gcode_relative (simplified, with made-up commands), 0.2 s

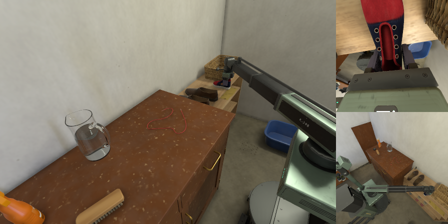R 673 -541 52, 0 0 -100, -1 -100 0, 46. Camera 247 675 724, 55 -58 -61, -77 -62 -10

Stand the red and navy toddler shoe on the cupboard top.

G91 G1 X-0.1 Y0.0 Z1.5 A0.0 B0.0 C0.0 S35.7
